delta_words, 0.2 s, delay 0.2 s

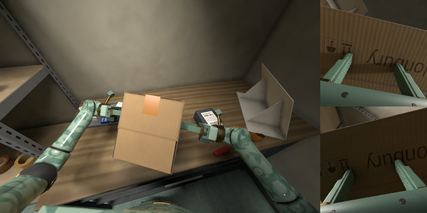R 91 368 259, -96 -3 27, 16 73 66, 81. L -124 364 317, 98 -3 -19, -15 -73 -66, 80. Base. Head 3 45. Camera 577, 0 71 71, 100 0 0

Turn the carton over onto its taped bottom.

R left 5 down 1 away 1 tipnear 15 cw 4 tipleft 6 close 1 L right 5 near 4 tipnear 16 ccw 3 tipleft 1 close 1 B500500500
